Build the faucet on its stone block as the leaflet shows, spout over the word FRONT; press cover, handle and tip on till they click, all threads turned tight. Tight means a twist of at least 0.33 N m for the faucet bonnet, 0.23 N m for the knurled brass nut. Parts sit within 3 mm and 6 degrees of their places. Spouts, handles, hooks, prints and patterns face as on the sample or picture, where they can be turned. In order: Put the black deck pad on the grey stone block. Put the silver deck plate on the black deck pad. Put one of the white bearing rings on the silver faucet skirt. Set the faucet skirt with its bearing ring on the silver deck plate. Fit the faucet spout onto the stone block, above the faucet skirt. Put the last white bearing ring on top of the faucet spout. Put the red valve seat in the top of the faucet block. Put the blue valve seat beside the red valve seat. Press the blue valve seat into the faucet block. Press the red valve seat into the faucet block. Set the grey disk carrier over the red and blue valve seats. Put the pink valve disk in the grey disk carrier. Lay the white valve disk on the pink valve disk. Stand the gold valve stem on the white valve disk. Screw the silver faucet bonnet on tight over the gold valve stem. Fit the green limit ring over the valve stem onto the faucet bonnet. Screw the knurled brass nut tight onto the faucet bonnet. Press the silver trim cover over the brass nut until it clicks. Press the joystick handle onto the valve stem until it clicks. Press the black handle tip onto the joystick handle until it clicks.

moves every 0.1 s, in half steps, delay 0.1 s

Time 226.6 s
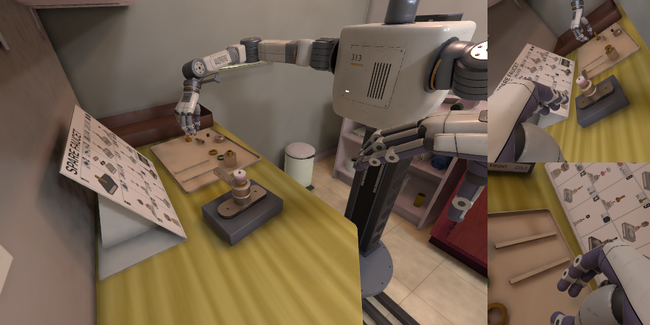C533 R446587450501600502468502405022t515528624i524564625m506566625r490540566l479539559e506529530 L553549309477595522568531434096t515512623i521394624m504394625r487393622l472396602e650542298

R439518613498518502500t500501500i500501500m501500500r500500501l500500501
R441518613500518502500
R442520608500518502500t500499500m500501500
R454526586500516500500
R467530561498512502500
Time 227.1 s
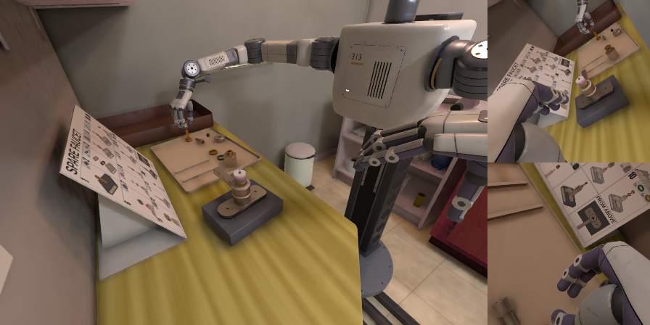C533 R432591477501600500454500411021t515529624i524564625m506565625r490540566l478539560e511531536 L553549309477595522568531434096t515512623i521394624m504394625r487393622l472396602e650542298

R483522531
hold
hold
hold
hold
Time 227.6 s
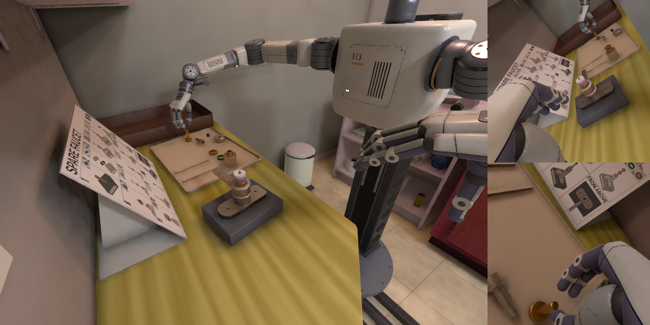C533 R429595482500600499451499413022t515528624i524564625m506565625r490540566l478539560e512532536 L553549309477595522568531434096t515512623i521394624m504394625r487393622l472396602e650542298

R498518498
R498534498502500498500
R498546500
R500546500
R500540500
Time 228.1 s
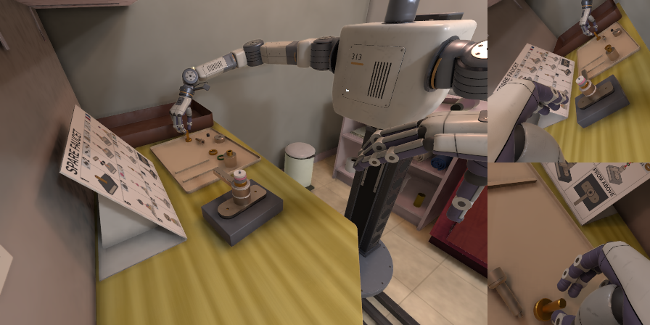C533 R428601482501600500451501413022t515528624i524564625m506565625r490540566l478539560e510533535 L553549309478595522568531434096t515512623i521394624m504394625r487393622l472396602e650542298

R500528500
R500514500
hold
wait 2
Rt500504500i500496500m500496500
hold
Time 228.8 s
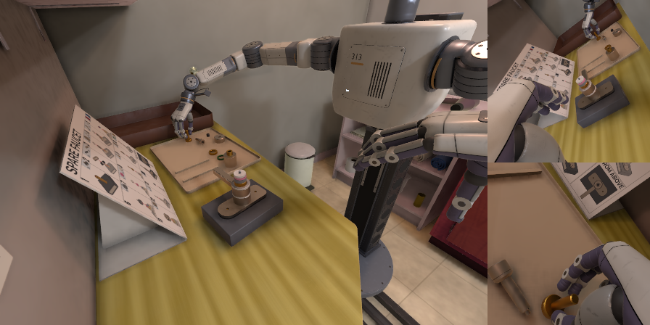C533 R428606482501600500451501413022t515528624i524564625m506565625r490540566l478539560e510535534 L553549309477595522568531434096t515512623i521394624m504394625r487393622l472396602e650542298

Ri500496500m500496500
Rt500503500i500496500m500496500
Rt500503500i500496500m500496500
Rt500503500i500496500m500496500
Rt500503500i500496500m500496500
